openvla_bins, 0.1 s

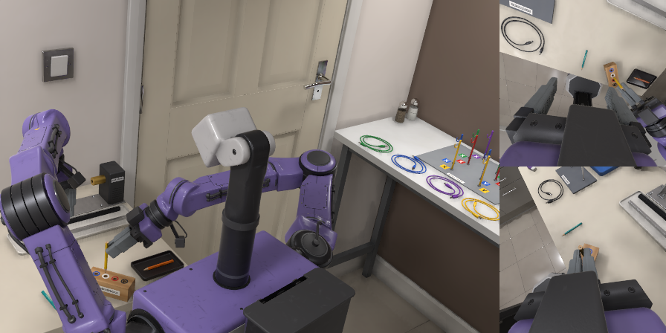R -320 194 1657, -80 59 11, -25 -50 83, 7. L -435 109 1525, -13 86 49, 70 -27 66, 94. Camera 1135, 13 -86 -49

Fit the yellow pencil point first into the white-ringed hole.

128 129 129 128 128 128 0 128 128 128 128 128 128 255
